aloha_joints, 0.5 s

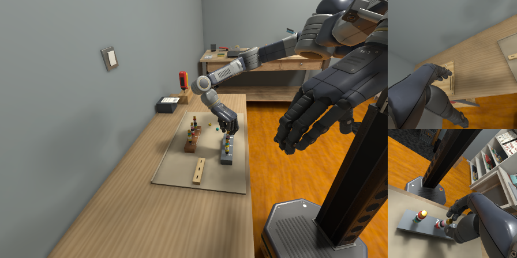R joints 40 69 -89 62 102 -100 -121, 449 -214 923, 1 0 -100, -82 57 -1, 17, tips 15 31 124, 24 63 126, 6 63 125, -10 40 66, -21 39 59. L joints -49 96 61 117 -74 -98 -63, 443 229 1207, 0 0 -100, -100 0 0, 96, tips 15 12 123, 21 -106 124, 4 -106 125, -13 -107 122, -28 -104 102. Torso joints 663. Base. Camera 669 457 1402, -9 -83 -55, -98 15 -8
[-0.857, 1.678, 1.063, 2.037, -1.294, -1.716, -1.106, 1.00, 0.015, 0.012, 0.123, 0.021, -0.106, 0.124, 0.004, -0.106, 0.125, -0.013, -0.107, 0.122, -0.028, -0.104, 0.102, 0.692, 1.201, -1.561, 1.086, 1.783, -1.743, -2.112, 0.18, 0.015, 0.031, 0.124, 0.024, 0.063, 0.126, 0.006, 0.063, 0.125, -0.010, 0.040, 0.066, -0.021, 0.039, 0.059, 0.663, 0.000, 0.000, 0.000]

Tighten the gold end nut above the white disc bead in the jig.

[-0.859, 1.679, 1.059, 2.036, -1.298, -1.717, -1.104, 1.00, 0.015, 0.012, 0.123, 0.021, -0.106, 0.124, 0.004, -0.106, 0.125, -0.013, -0.107, 0.122, -0.028, -0.104, 0.102, 0.493, 1.310, -1.730, 1.037, 1.729, -1.869, -2.630, 0.06, 0.015, 0.036, 0.124, 0.024, 0.054, 0.125, 0.006, 0.056, 0.125, -0.010, 0.040, 0.066, -0.022, 0.039, 0.058, 0.662, 0.000, 0.000, 0.000]
